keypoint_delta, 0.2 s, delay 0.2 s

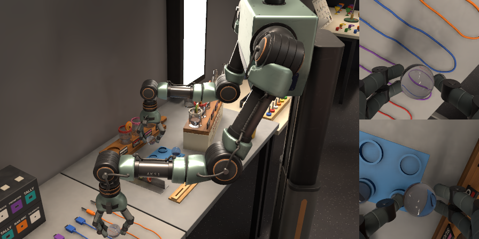R -122 889 1439, 0 100 -1, -98 0 19, 35, tips 0 -27 145, 12 26 147, -12 25 146. L -196 859 866, 0 100 -1, 100 0 -3, 35, tips 0 25 145, 12 -27 146, -12 -26 147. Base. Camera 970, 0 48 88, 100 0 0

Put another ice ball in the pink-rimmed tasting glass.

R470461594487499502516499497t500506498i500495499m500496499 L499500501486500501515499500t500494499i500506499m500505499 B500500500
